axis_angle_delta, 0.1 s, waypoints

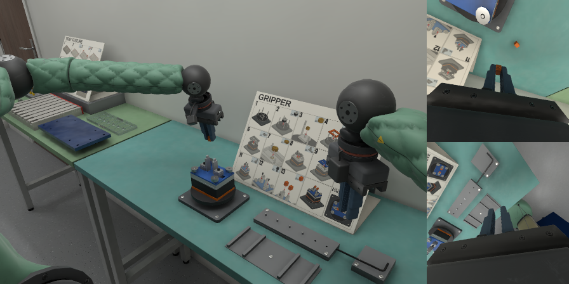R 571 -351 1063, 0 0 -100, -74 -68 0, 14. L 854 109 1000, 27 -2 -96, 6 100 0, 11. Camera 6 -388 1487, 77 44 -46, 47 -88 -5

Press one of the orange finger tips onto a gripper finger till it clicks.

right position: 0.0 0.0 0.0; rotation: 0.21 -0.07 -0.97 0.5
left position: -7.9 -4.2 4.0; rotation: 0.01 0.01 -1.00 8.4; gripper: 0.0
